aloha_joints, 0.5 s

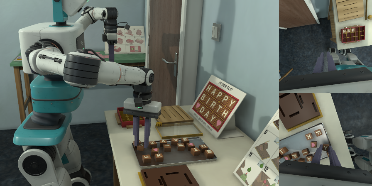R joints 102 59 -115 118 -91 74 -11, 394 -263 41, 0 0 -100, -93 36 0, 26. L joints 146 70 -118 141 -59 93 76, 260 260 218, 0 0 -100, 16 -99 0, 14. Torso joints 380. Base. Camera 335 -1200 562, 5 94 -33, 100 -5 2
[2.548, 1.229, -2.056, 2.455, -1.038, 1.629, 1.323, 0.11, 1.783, 1.025, -2.013, 2.055, -1.592, 1.290, -0.193, 0.21, 0.380, 0.000, 0.000, 0.000]

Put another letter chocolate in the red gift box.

[2.548, 1.230, -2.056, 2.455, -1.039, 1.629, 1.322, 0.11, 1.806, 0.939, -1.948, 2.070, -1.536, 1.341, -0.406, 0.18, 0.380, 0.000, 0.000, 0.000]
